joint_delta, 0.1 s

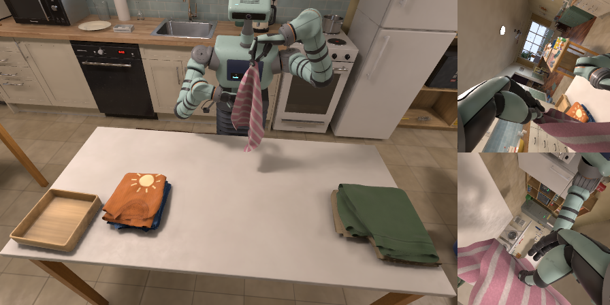R joints 55 22 -10 110 109 -84 -79, 515 13 1068, 67 69 -26, -72 70 0, 29, tips 13 19 104, 17 60 105, 3 61 105. L joints 102 41 -22 77 125 -93 -3, 552 25 1283, 37 -40 -84, 2 90 -42, 0, tips 11 -36 104, 18 -38 104, 3 -37 105. Torso joints 186. Base. Camera 1323 -4 1610, -72 -4 -70, -8 100 2

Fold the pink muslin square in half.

R501500500499500500500489t500502500i500498500m500499500 Lt507467480i497521487m501511493 B500500500
